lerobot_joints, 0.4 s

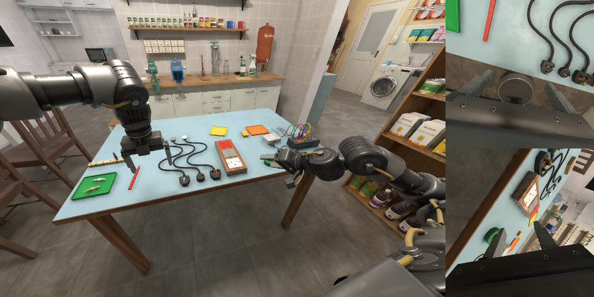R joints 25 72 -11 139 -59 -30 -17, 501 -353 101, 80 28 -53, 19 72 67, 58. L joints 118 3 -113 74 -78 33 158, 583 79 139, 0 0 -100, 0 -100 0, 110. Torso joints 585. Camera 132 -29 497, 76 -26 -59, -33 -94 0
{"right_j1.pos": 24.8, "right_j2.pos": 72.0, "right_j3.pos": -11.1, "right_j4.pos": 139.1, "right_j5.pos": -59.4, "right_j6.pos": -29.7, "right_j7.pos": -17.1, "right_grip.pos": 52, "left_j1.pos": 118.0, "left_j2.pos": 3.5, "left_j3.pos": -113.2, "left_j4.pos": 74.0, "left_j5.pos": -77.7, "left_j6.pos": 32.6, "left_j7.pos": 158.3, "left_grip.pos": 100, "t1.pos": 585.0}

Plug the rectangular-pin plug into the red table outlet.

{"right_j1.pos": 52.2, "right_j2.pos": 60.6, "right_j3.pos": -33.0, "right_j4.pos": 142.9, "right_j5.pos": -83.9, "right_j6.pos": -37.6, "right_j7.pos": -2.8, "right_grip.pos": 52, "left_j1.pos": 117.7, "left_j2.pos": 3.6, "left_j3.pos": -113.1, "left_j4.pos": 74.2, "left_j5.pos": -77.5, "left_j6.pos": 32.2, "left_j7.pos": 158.5, "left_grip.pos": 100, "t1.pos": 587.6}
